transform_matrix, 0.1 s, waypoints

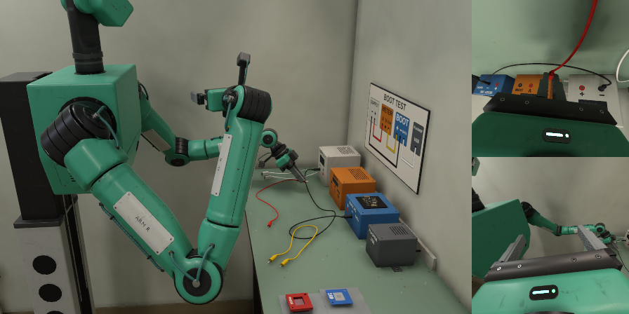R 385 -89 1319, -31 95 -7, 95 31 -1, 110. L 717 367 877, 61 -25 -76, 39 92 1, 9. Base. Camera 363 -1129 1530, 6 94 -34, 100 -7 -2
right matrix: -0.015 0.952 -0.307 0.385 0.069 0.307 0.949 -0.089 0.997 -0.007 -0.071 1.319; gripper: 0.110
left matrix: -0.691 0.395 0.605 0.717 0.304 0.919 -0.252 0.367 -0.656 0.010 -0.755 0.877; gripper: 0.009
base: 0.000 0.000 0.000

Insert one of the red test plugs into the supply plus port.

right matrix: -0.016 0.952 -0.307 0.385 0.069 0.307 0.949 -0.089 0.998 -0.006 -0.070 1.318
left matrix: -0.718 0.305 0.626 0.723 0.237 0.952 -0.192 0.383 -0.655 0.010 -0.756 0.878; gripper: 0.000
